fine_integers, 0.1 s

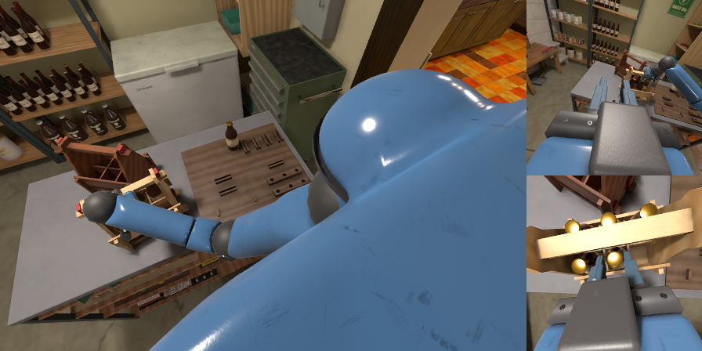R 618 36 204, 49 -11 -86, -22 -98 0, 34. L 270 403 445, 96 -24 -13, -24 -97 5, 26. Base. Camera 79 -50 878, 37 -39 -84, -72 -69 0
61793,3632,20368,29611,-3319,7994,3446,27048,40276,44453,22130,-2175,19338,2611,0,0,0

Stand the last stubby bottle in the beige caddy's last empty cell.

60316,3039,22338,29604,-3327,7959,3446,27002,40267,44476,22126,-2178,19345,2611,7,12,1
